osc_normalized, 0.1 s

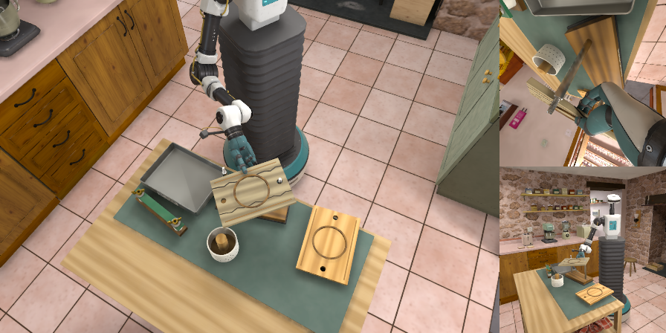R 563 -428 196, 94 -22 26, 27 3 -96, 7, tips 15 34 124, 22 55 124, 6 56 123, -10 43 56, -22 42 51. Base. Camera 1086 -669 1167, -47 23 -85, 51 86 -5

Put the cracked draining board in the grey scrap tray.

[-0.001, 0.000, 0.018, -0.035, 0.016, 0.002, 1.00, 0.005, 0.016, -0.010, 0.000, 0.000, 0.000, 0.000, 0.000, 0.000, 0.000, 0.000, 0.000, 0.000, 0.000, 0.000, 0.000, 0.000, 0.000]
